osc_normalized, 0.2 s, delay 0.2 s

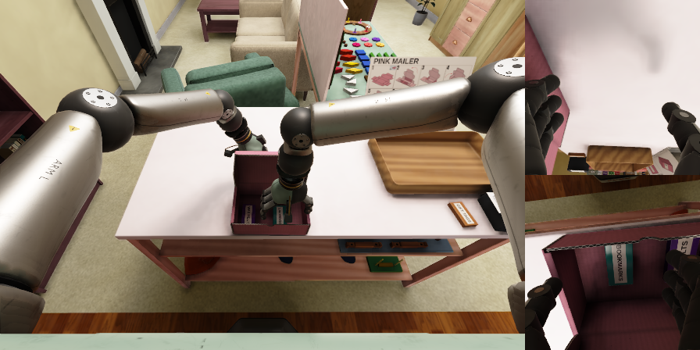R 465 -67 897, 3 1 -100, 3 100 1, 110, tips 0 -65 145, 23 63 147, 0 63 147, -23 63 147. L 665 -11 863, 0 -46 -89, 100 -2 1, 109, tips 0 64 145, 23 -63 147, 0 -63 147, -23 -63 147. Base. Head 0 52. Camera 132 1 1486, 62 0 -79, 0 -100 0

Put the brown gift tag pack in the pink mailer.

[-0.053, -0.292, 0.042, 0.003, 0.018, 0.000, -0.76, 0.000, 0.000, 0.000, 0.000, 0.000, 0.000, 0.000, 0.000, 0.000, 0.000, 0.000, 0.000, -0.001, -0.003, 0.000, 0.000, 0.000, 0.000, -0.74, 0.000, 0.000, 0.000, 0.000, 0.000, 0.000, 0.000, 0.000, 0.000, 0.000, 0.000, 0.000, 0.000, 0.000, 0.000, 0.000, 0.000]
